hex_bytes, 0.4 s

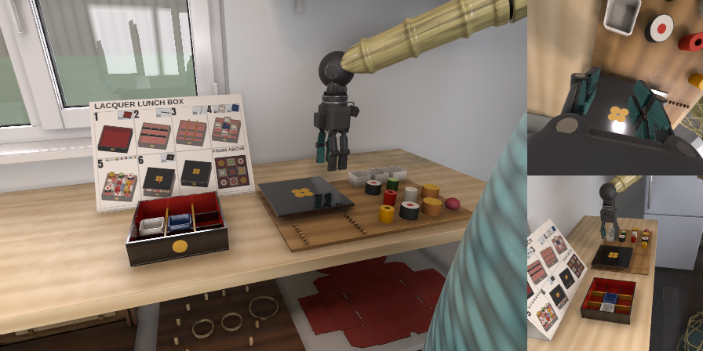R 176 255 761, 0 100 0, 25 0 -97, 58. Base. Camera 356, -1 36 93, 100 3 0

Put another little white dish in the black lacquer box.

C207318758008008007BD800800800
